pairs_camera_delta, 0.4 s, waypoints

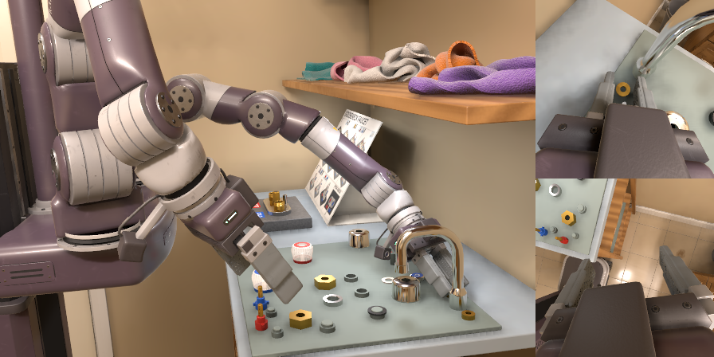R -6 110 616, 52 72 45, 53 14 -84, 94. L 322 186 927, 44 74 -50, -85 16 -50, 30. Base. Camera 423, -6 -98 -21

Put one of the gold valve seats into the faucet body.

R: position x=+0 y=+0 z=+0 | L: position x=+0 y=+0 z=+1 grip=-21 | base forward=+0 left=+0 turn_left=+0.0
